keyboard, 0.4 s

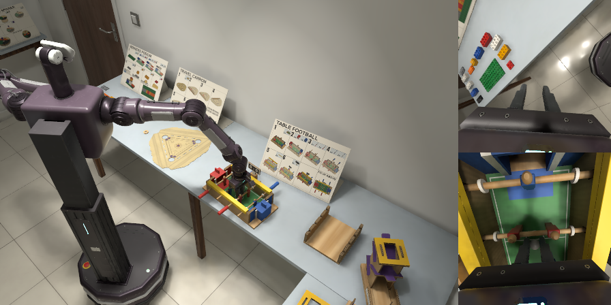R 24 1404 1218, 0 100 0, -72 0 -70, 19. L -845 1294 1681, 7 91 42, 4 42 -91, 33. Base. Camera 1446, -1 68 74, 100 2 0

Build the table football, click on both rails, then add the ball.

R> f11 w1 x19
